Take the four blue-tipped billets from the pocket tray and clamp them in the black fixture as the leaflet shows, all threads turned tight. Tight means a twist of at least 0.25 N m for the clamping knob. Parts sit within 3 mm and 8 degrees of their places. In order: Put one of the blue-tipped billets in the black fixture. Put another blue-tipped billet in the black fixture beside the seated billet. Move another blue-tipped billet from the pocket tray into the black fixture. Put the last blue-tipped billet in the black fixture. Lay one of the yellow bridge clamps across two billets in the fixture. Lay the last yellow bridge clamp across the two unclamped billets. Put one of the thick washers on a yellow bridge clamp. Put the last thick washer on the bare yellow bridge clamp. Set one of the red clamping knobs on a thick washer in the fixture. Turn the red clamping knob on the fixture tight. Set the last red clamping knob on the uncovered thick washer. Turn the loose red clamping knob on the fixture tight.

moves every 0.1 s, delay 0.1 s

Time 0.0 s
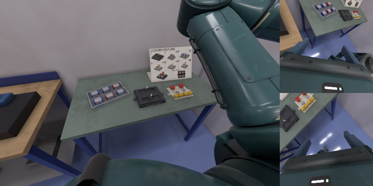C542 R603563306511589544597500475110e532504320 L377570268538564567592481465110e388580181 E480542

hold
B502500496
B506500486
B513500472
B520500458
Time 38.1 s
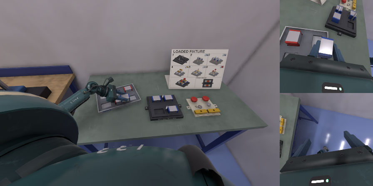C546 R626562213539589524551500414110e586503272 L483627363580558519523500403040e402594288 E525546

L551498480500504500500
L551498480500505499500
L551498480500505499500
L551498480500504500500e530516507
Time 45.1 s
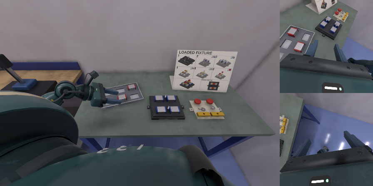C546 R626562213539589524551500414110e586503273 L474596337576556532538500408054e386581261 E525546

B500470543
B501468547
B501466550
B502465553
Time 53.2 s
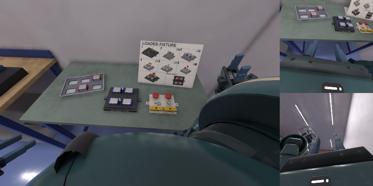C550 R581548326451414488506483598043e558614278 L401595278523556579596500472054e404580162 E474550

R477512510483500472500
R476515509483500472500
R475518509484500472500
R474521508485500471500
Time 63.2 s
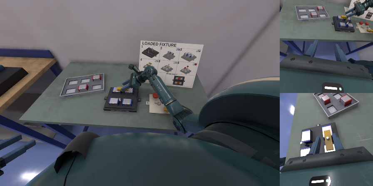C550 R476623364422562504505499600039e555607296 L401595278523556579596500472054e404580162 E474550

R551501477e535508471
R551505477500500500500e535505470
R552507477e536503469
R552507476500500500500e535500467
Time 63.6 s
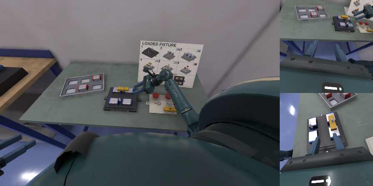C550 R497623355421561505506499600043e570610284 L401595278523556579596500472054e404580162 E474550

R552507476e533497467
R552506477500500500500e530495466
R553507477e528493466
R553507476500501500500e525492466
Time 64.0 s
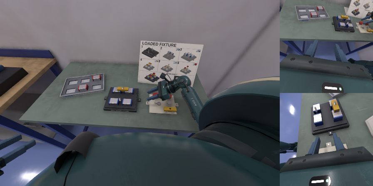C550 R518626345421561505506499600043e582608270 L401595278523556579596500472054e404580162 E474550

R552507477e523490467
R549506478e519490471
R545506480e515490475
R535506484
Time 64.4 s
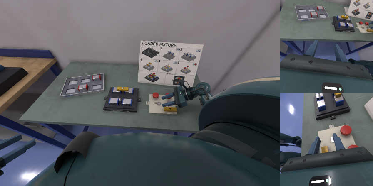C550 R539628335421561506506499600043e590604257 L401595278523556579596500472054e403580162 E474550

R524505489499500499500
R512505495
R504505498
R500504500500500500500
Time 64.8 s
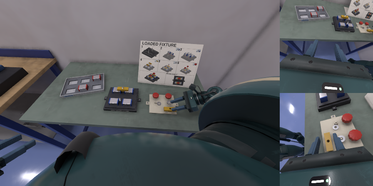C550 R547630332421561505506500600043e592602254 L401595278523556579596500472054e404580162 E474550

hold
hold
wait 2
R498505501500499500500
R497511502500497500500
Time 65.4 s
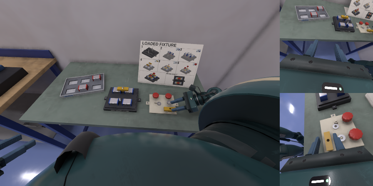C550 R547631332421561505506500600043e592603254 L401595278523556579596500472054e404580162 E474550

R498514501
R499514500
R499512500
R500509501500500499470
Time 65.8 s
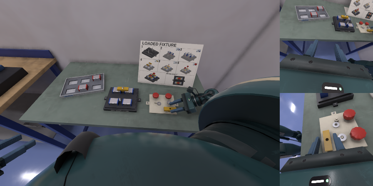C550 R546636332421561503504500600043e591603255 L401595278523556579596500472054e403580162 E474550

R500505501
R500502500
hold
hold
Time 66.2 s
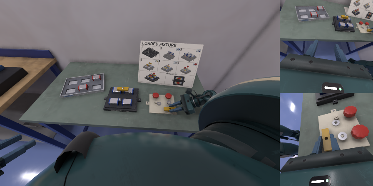C550 R546638332422562503504500600025e591603255 L401595278523556579596500472054e404580162 E474550

hold
R497490500
R492480501
R477476504e495504506
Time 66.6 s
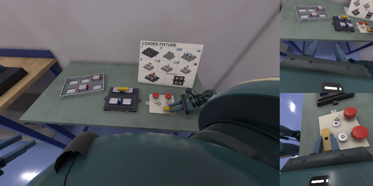C550 R545634332422562503504500600025e592603256 L401595278523556579596500472054e403580162 E474550

R462479506500500501500
R451483507
R449486507500500501500
R448488507e479511518
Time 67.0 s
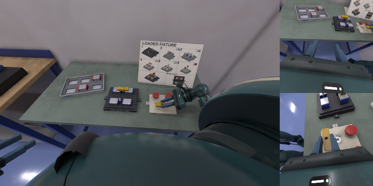C550 R527627335422562503504500600025e587606261 L401595278523556579596500472054e403580162 E474550

R447488507500500501500e475511520
R447487508e474510521
R448488508500500501500e474508523
R448488507e471508523
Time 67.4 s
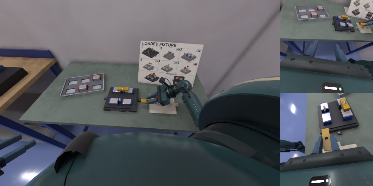C550 R505623338421562503504500600025e576611270 L401595278523556579596500472054e404580162 E474550

R448488507e469506523
R447488507e467504523
R448489507e465502522
R452492506499500501500e466501519
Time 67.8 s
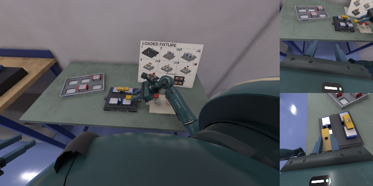C550 R483619341421562504504499600025e562613280 L401595278523557579596500472054e403580162 E474550

R457496506e470500515
R469502504e478500508
R481506503
R492507501
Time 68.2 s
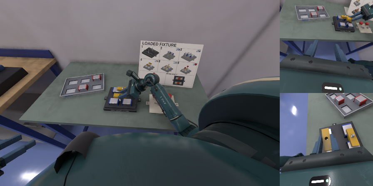C550 R470619343421561503504500600025e553612284 L401595278523556579596500472054e404580162 E474550

R498505501
hold
R501501500
hold
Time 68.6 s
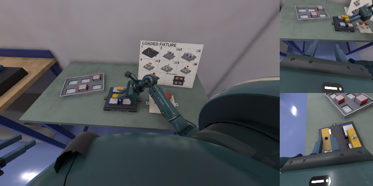C550 R469621343421561503504500600025e552613284 L401595278523556579596500472054e404580162 E474550

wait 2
R500500500500500499500
R501502499501500497500
R502503499
R502504499
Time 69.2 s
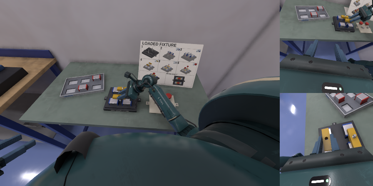C550 R470621343423564504504499600025e553612284 L401595278523556579596500472054e404580162 E474550

R501505500
R501507500
R501507500
R501505500
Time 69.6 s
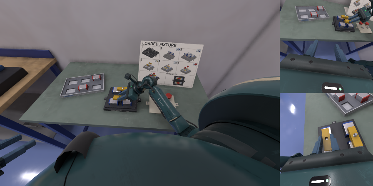C550 R470624343423563504504499600025e553613283 L401595278523556579596500472054e404580162 E474550

R501505500
R501505500500501499500
R501506500
R502506500
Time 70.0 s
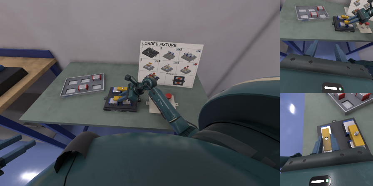C550 R470626343423564504505499600025e553613283 L401595278523556579596500472054e404580162 E474550

R502506500
R502505500
R502505500
R502505500
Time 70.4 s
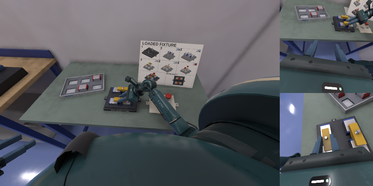C550 R470628343423563504505499600025e554613282 L401595278523556579596500472054e404580162 E474550

R502505500
R500500500500500500500
R501500500
hold
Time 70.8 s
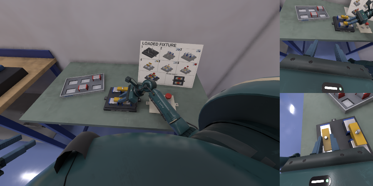C550 R470628343422563505505499600025e554613282 L401595278523556579596500472054e404580162 E474550

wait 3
R501500500499500499500
R501501500
R501503500499499499500
R501504500
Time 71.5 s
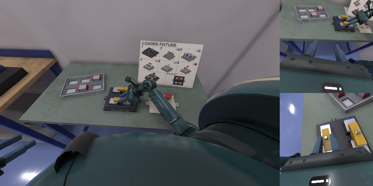C550 R470628343423563504505499600025e554613282 L401595278523556579596500472054e404580162 E474550

R501506500
hold
hold
hold
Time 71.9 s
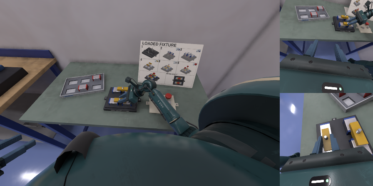C550 R470629343423563503504500600025e554613282 L401595278523556579596500472054e404580162 E474550

R500500500500500500500
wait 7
R500500500500500500514
hold
hold
hold
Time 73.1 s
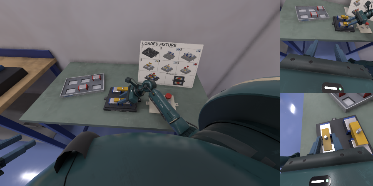C550 R470629343423563503504500600039e554613282 L401595278523556579596500472054e404580162 E474550

hold
hold
R506492500500500499500
R515484500499501499500
R531486501500503500500
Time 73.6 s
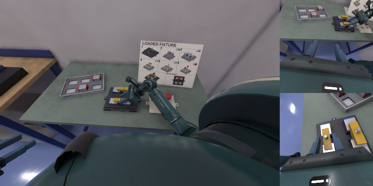C550 R472626343423564504505500600039e556613283 L401595278523556579596500472054e404580162 E474550

R546495501500505501503e529500484
R555502501500507501500e533500477
R556505501500507501500e533498475
R556506501500507501500e533495475
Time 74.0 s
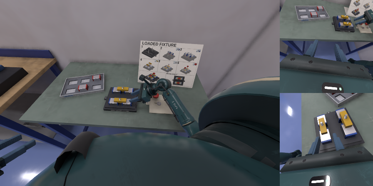C550 R493625343423563510513500599042e569612274 L401595278523556579596500472054e403580162 E474550

R557506502500507501500e530493474
R557506501500507501500e527492475
R556506501501506501500e524492476
R553506501501506501500
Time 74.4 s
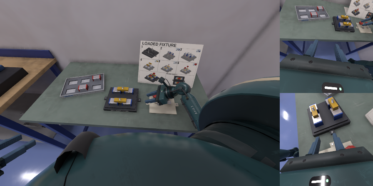C550 R516628344423561518523500597042e580609264 L401595278523556579596500472054e404580162 E474550

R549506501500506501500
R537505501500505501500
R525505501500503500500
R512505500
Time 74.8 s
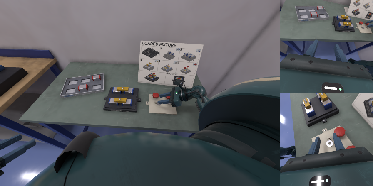C550 R532630344424560523529500596042e586606258 L401595278523556579596500472054e403580162 E474550

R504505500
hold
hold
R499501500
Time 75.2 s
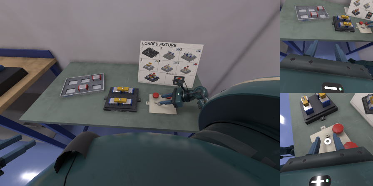C550 R533631344424560523529500596042e586606258 L401595278523556579596500472054e404580162 E474550

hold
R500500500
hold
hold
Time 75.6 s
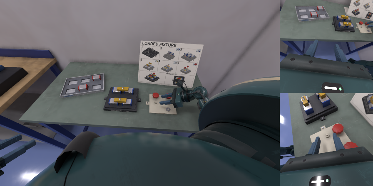C550 R533631344424560523529500596042e586606258 L401595278523556579596500472054e404580162 E474550

hold
R508500492500501500500
R517500485
R523501479e505494475
R524501478e504494475
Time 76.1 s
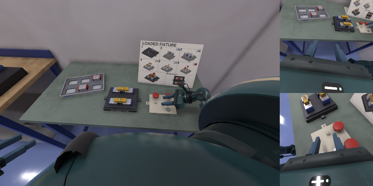C550 R537631340424560524530500595042e588605251 L401595278523556579596500472054e404580162 E474550

R520502481
R515503487500500500500
R508502493
R504501497
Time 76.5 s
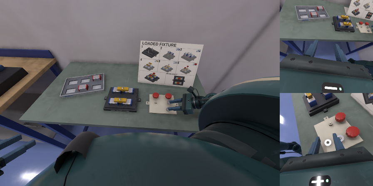C550 R545632333424560524530500595042e589603245 L401595278523556579596500472054e403580162 E474550

hold
R501500499
hold
hold
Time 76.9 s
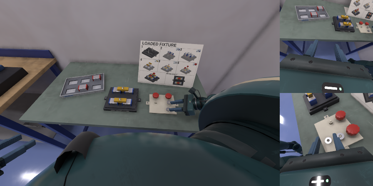C550 R546632332424560524530500595042e589602244 L401595278523556579596500472054e403580162 E474550

hold
R496506502
R492511503
R493516503
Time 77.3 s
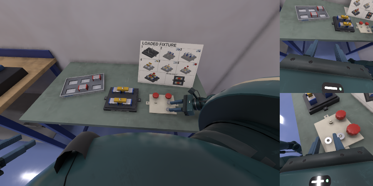C550 R544634333424560524530500595042e589603245 L401595278523556579596500472054e403580162 E474550

R496518501
R499515501
R499511500501500500474
R500507500
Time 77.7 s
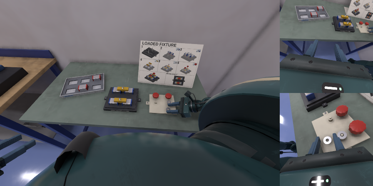C550 R543640333424560524530500595042e587604245 L401595278523556579596500472054e403580162 E474550

hold
hold
R501503502
hold
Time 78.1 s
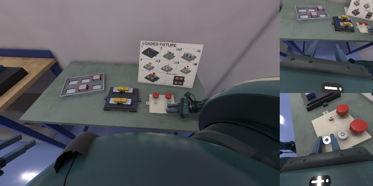C550 R543640333423559524530500596026e587604245 L401595278523556579596500472054e404580162 E474550

hold
R497493502
R492483504
R478479511500498500500e498504516
R464482517500496500500e493509528
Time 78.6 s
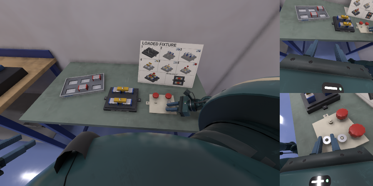C550 R539635335424560524529500596026e587605248 L401595278523556579596500472054e403580162 E474550

R455486522500495500500e489511536
R452489523500495500500e486510538
R451490523499495500500e482509540
R451490522500495500500e480507540
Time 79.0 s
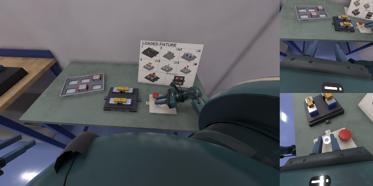C550 R520630344422561518522500598026e581609263 L401595278523556579596500472054e403580162 E474550

R452491522500495500500e477506540
R452491523500495500500e474504540
R452491523500495501500e471501540
R451491522500495500500e469498538
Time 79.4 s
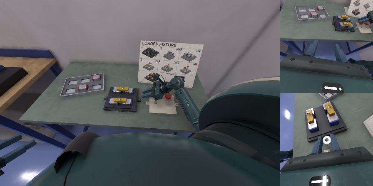C550 R500627354421561512515500599026e571611280 L401595278523556579596500472054e403580162 E474550

R451491522500495500500e466496537
R452491522500495500500e465493536
R456492520500496500500e467491532
R460493518500496500500e470490527
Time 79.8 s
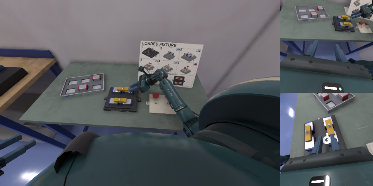C550 R481624363421561506508500600026e557608295 L401595278523556579596500472054e404580162 E474550

R470495514500497500500
R480497509500498500500
R490500504
R497503501
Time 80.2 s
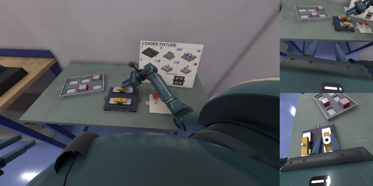C550 R471622368421561503505500600026e549605302 L401595278523556579596500472054e404580162 E474550

R500503501
hold
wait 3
R499500499
R498500498
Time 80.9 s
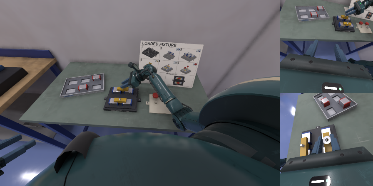C550 R471623368421561504505500600026e549605302 L401595278523556579596500472054e403580162 E474550

R497502498
R498503499
R499505499
R500505500
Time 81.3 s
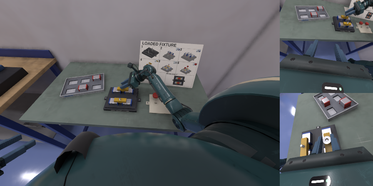C550 R470624367421561504505500600026e549605301 L401595278523556579596500472054e404580162 E474550

R500506500
R500505500
R500505500
R500505500
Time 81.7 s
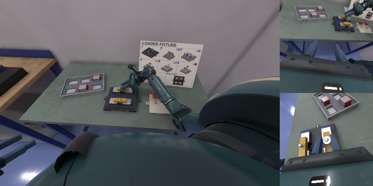C550 R470626367421561504505500600026e549605301 L401595278523556579596500472054e403580162 E474550

R500504500
R500500500
hold
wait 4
R500500500500500500516
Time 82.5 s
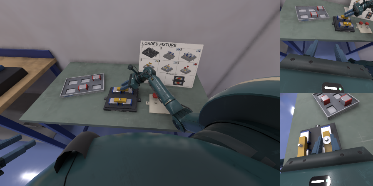C550 R470627367421561504505500600026e549605301 L401595278523556579596500472054e403580162 E474550

hold
hold
hold
hold
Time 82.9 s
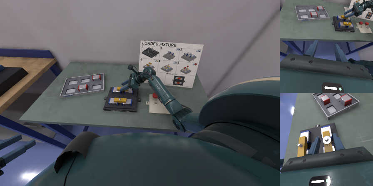C550 R470627367421561504505500600042e549605301 L401595278523556579596500472054e403580162 E474550

hold
R504491499500501500500
R511484497500504500500
R527486493500509500500
R541494489500514500500
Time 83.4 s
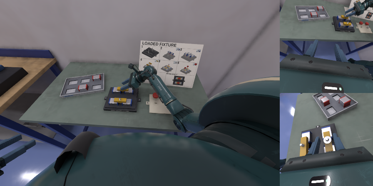C550 R473623366421561507509500600042e554607298 L401595278523556579596500472054e404580162 E474550

R549500486500517500500e532514459
R551503485500518500500e529512454
R551505485500519500500e527509453
R552506486500519500500e525505452
